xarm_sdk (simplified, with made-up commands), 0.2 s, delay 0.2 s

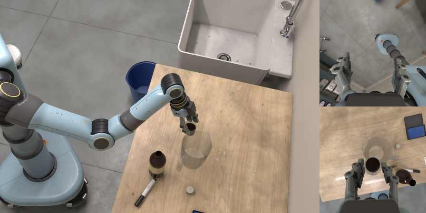R 575 -544 1103, 23 -32 -92, -82 -58 0, 46. L 268 331 1287, 0 0 -100, 0 -100 0, 104. Camera 80 -999 2307, 31 41 -85, 85 -53 5
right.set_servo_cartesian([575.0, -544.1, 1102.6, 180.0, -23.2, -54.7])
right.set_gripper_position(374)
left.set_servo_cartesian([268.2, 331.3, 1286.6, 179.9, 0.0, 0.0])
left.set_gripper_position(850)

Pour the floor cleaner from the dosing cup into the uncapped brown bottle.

right.set_servo_cartesian([506.1, -601.3, 1103.3, 180.3, -29.0, -66.3])
right.set_gripper_position(338)
left.set_servo_cartesian([267.8, 331.3, 1286.8, 179.9, 0.0, 0.0])
